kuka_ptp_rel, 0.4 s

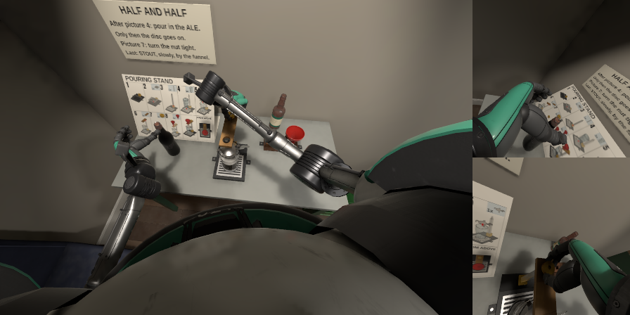R joints 32 9 -41 94 -12 -108 81, 502 -103 249, 3 0 -100, 65 -76 2, 20, tips 14 31 124, 24 67 125, 6 64 124, -10 43 56, -22 41 52. L joints -19 22 -19 123 126 49 -30, 461 209 292, 91 -33 -27, -34 -94 0, 88, tips 15 5 124, 21 -98 126, 4 -98 125, -13 -98 121, -28 -97 106. Torso joints 412. Base. Head -14 60. Camera 68 -15 703, 47 -12 -87, -24 -97 0

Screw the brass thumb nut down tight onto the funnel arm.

R: PTP_REL {A1 0.12, A2 -0.14, A3 -0.06, A4 -0.28, A5 -0.06, A6 0.04, A7 0.00}
R: GRIP(6.0)
R: SET_thumb({thumb_x -0.6, thumb_y -7.9, thumb_z 3.6})
R: SET_index({index_x 0.4, index_y 3.1, index_z 1.0})
R: SET_middle({middle_x 0.1, middle_y 4.5, middle_z 1.5})
R: SET_little({little_x -0.3, little_y 0.5, little_z -0.9})
L: PTP_REL {A1 0.02, A2 0.11, A3 0.16, A4 -0.11, A5 0.21, A6 -0.14, A7 0.08}
